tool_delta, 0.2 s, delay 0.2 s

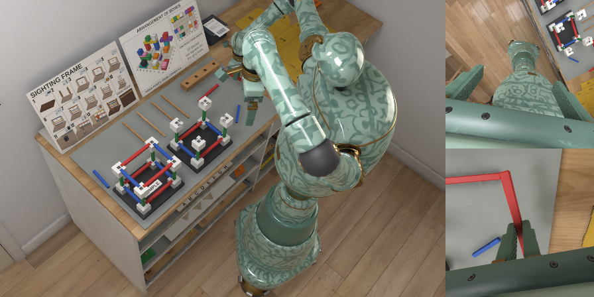R 191 1504 1398, 0 100 0, 51 0 86, 11. L 147 938 774, 0 100 0, -5 0 100, 110. Base. Camera 1612, 7 83 55, 100 -9 0

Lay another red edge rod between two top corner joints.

R504456438500499469489 L500500500
